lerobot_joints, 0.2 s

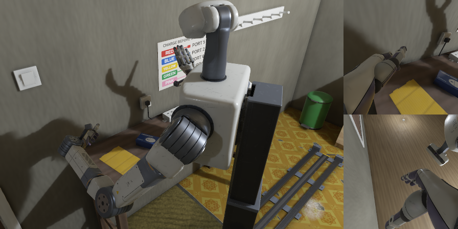R joints -42 41 37 122 26 72 -64, 311 -418 506, 41 -19 89, -14 95 27, 96, tips 15 -12 123, 21 106 124, 4 106 125, -13 107 122, -28 104 102. L joints 35 11 -33 72 76 -62 -6, 567 -52 135, -38 -61 -70, -79 60 -10, 0, tips 65 -96 80, 23 -80 105, 5 -84 111, -13 -78 106, -31 -68 91. Torso joints 768. Base. Camera -89 723 905, 30 -79 -54, -93 -36 0
{"right_j1.pos": -42.1, "right_j2.pos": 40.6, "right_j3.pos": 36.9, "right_j4.pos": 122.3, "right_j5.pos": 25.7, "right_j6.pos": 72.3, "right_j7.pos": -63.9, "right_grip.pos": 100, "right_thumb_x.pos": 15.0, "right_thumb_y.pos": -12.0, "right_thumb_z.pos": 123.1, "right_index_x.pos": 21.1, "right_index_y.pos": 105.7, "right_index_z.pos": 124.2, "right_middle_x.pos": 3.9, "right_middle_y.pos": 106.3, "right_middle_z.pos": 125.3, "right_ring_x.pos": -12.5, "right_ring_y.pos": 106.7, "right_ring_z.pos": 121.6, "right_little_x.pos": -28.1, "right_little_y.pos": 104.4, "right_little_z.pos": 102.2, "left_j1.pos": 35.4, "left_j2.pos": 10.7, "left_j3.pos": -33.5, "left_j4.pos": 72.4, "left_j5.pos": 76.2, "left_j6.pos": -61.7, "left_j7.pos": -5.7, "left_grip.pos": 0, "left_thumb_x.pos": 64.8, "left_thumb_y.pos": -95.6, "left_thumb_z.pos": 79.8, "left_index_x.pos": 23.1, "left_index_y.pos": -80.4, "left_index_z.pos": 105.3, "left_middle_x.pos": 4.5, "left_middle_y.pos": -84.4, "left_middle_z.pos": 110.9, "left_ring_x.pos": -13.1, "left_ring_y.pos": -78.2, "left_ring_z.pos": 106.0, "left_little_x.pos": -31.3, "left_little_y.pos": -68.5, "left_little_z.pos": 91.0, "t1.pos": 768.0, "forward.pos": 0.0, "left.pos": 0.0, "turn_left.pos": 0.0}

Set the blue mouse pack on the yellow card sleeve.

{"right_j1.pos": -44.1, "right_j2.pos": 43.6, "right_j3.pos": 31.8, "right_j4.pos": 124.0, "right_j5.pos": 29.9, "right_j6.pos": 68.7, "right_j7.pos": -58.1, "right_grip.pos": 100, "right_thumb_x.pos": 14.9, "right_thumb_y.pos": -12.0, "right_thumb_z.pos": 123.1, "right_index_x.pos": 21.1, "right_index_y.pos": 105.6, "right_index_z.pos": 124.3, "right_middle_x.pos": 3.9, "right_middle_y.pos": 106.3, "right_middle_z.pos": 125.3, "right_ring_x.pos": -12.6, "right_ring_y.pos": 106.7, "right_ring_z.pos": 121.6, "right_little_x.pos": -28.1, "right_little_y.pos": 104.3, "right_little_z.pos": 102.2, "left_j1.pos": 35.4, "left_j2.pos": 10.7, "left_j3.pos": -33.4, "left_j4.pos": 72.5, "left_j5.pos": 76.2, "left_j6.pos": -61.7, "left_j7.pos": -5.5, "left_grip.pos": 0, "left_thumb_x.pos": 65.6, "left_thumb_y.pos": -95.0, "left_thumb_z.pos": 79.6, "left_index_x.pos": 23.3, "left_index_y.pos": -80.5, "left_index_z.pos": 105.6, "left_middle_x.pos": 4.5, "left_middle_y.pos": -84.5, "left_middle_z.pos": 111.0, "left_ring_x.pos": -13.3, "left_ring_y.pos": -77.9, "left_ring_z.pos": 105.4, "left_little_x.pos": -31.4, "left_little_y.pos": -68.5, "left_little_z.pos": 91.0, "t1.pos": 767.4, "forward.pos": -0.1, "left.pos": -0.1, "turn_left.pos": 0.0}
